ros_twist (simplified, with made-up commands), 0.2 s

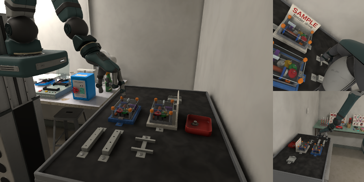R 498 -125 112, 4 -1 -100, 95 -31 4, 55, tips 16 3 123, 14 102 125, 7 43 74. Base. Camera 711 -655 315, -21 92 -33, 97 23 1

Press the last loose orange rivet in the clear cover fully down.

twist: {linear: {x: -0.078, y: 0.024, z: 0.192}, angular: {x: 0.03, y: 0.06, z: 0.00}}
gripper: {position: 0.070}
thumb: {thumb_x: -0.002, thumb_y: -0.011, thumb_z: -0.005}
index: {index_x: 0.000, index_y: 0.007, index_z: 0.000}
middle: {middle_x: 0.000, middle_y: 0.000, middle_z: 0.000}
cmd_vel: {linear: {x: 0.000, y: 0.000}, angular: {z: 0.00}}
